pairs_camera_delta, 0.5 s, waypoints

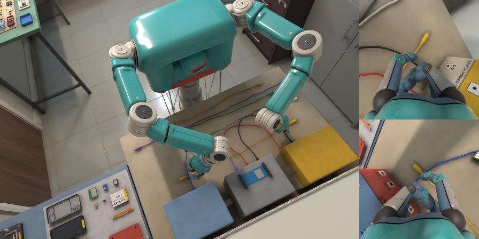R 45 218 970, -45 54 72, 85 0 53, 0, tips 0 24 80, 13 0 123, 0 -5 97, -13 0 124. L 452 24 1013, 62 11 78, 66 -61 -43, 0, tips 0 -24 80, 13 0 123, 0 5 97, -13 0 123. Base. Camera 1021, -13 -44 -89

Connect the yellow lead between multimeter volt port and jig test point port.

R: position x=+7 y=+14 z=+15 rotation rx=+0.7 ry=+2.4 rz=+4.9 thumb thumb_x=+0 thumb_y=+0 thumb_z=+4 index index_x=+0 index_y=+0 index_z=+0 middle middle_x=+0 middle_y=-7 middle_z=-12 ring ring_x=+0 ring_y=+0 ring_z=+0 | L: position x=+27 y=-4 z=+15 rotation rx=-0.6 ry=-1.8 rz=-3.4 thumb thumb_x=+0 thumb_y=+1 thumb_z=+5 index index_x=+0 index_y=+0 index_z=+0 middle middle_x=+0 middle_y=+6 middle_z=-11 ring ring_x=+1 ring_y=+0 ring_z=-1 | base forward=+1 left=+0 turn_left=+0.1
